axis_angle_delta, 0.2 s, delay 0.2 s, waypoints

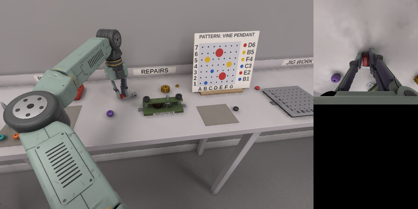R 809 164 19, -4 -4 -100, 61 -79 0, 16. Camera 240 -1 445, 76 0 -66, -1 -100 0

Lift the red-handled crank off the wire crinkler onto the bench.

position: 0.0 0.0 1.7; rotation: 0.18 0.61 -0.77 0.7; gripper: 0.0
